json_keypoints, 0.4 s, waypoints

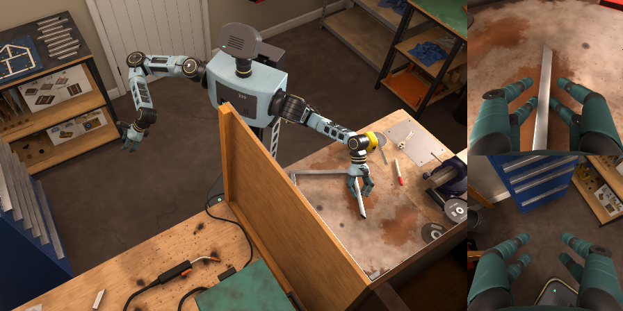R 430 -391 95, 32 -47 -82, -82 -57 0, 46, tips 19 -31 131, 19 31 131, -19 31 131, -19 -31 131. L 112 606 29, 57 41 -71, 58 -82 0, 35, tips 19 25 131, 19 -26 131, -19 -17 134, -19 13 132. Base. Camera 1064 567 1454, -49 -30 -82, -51 86 -2
{"right": {"points": [391.2, -334.7, 193.8, 457.1, -372.1, 95.1, 403.1, -409.5, 95.1], "thumb": [18.6, -30.8, 131.1], "index": [18.6, 31.1, 131.1], "middle": [-18.6, 31.0, 130.8], "ring": [-18.6, -31.3, 130.7]}, "left": {"points": [43.2, 556.8, 114.3, 127.9, 583.3, 29.0, 96.5, 627.9, 29.2], "thumb": [18.6, 25.2, 131.3], "index": [18.6, -25.6, 131.2], "middle": [-18.6, -17.1, 134.0], "ring": [-18.6, 13.2, 132.3]}, "base": [0.0, 0.0, 0.000]}

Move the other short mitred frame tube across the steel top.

{"right": {"points": [391.1, -334.5, 193.8, 456.9, -372.1, 95.2, 403.2, -409.3, 95.1], "thumb": [18.6, -30.7, 131.2], "index": [18.6, 30.8, 131.1], "middle": [-18.6, 30.8, 130.8], "ring": [-18.6, -31.1, 130.7]}, "left": {"points": [43.9, 557.4, 113.4, 129.9, 582.0, 28.1, 95.7, 630.5, 28.2], "thumb": [18.6, 28.7, 131.2], "index": [18.6, -29.1, 131.2], "middle": [-18.6, -20.5, 133.9], "ring": [-18.6, 17.0, 132.4]}, "base": [0.0, 0.1, 0.000]}
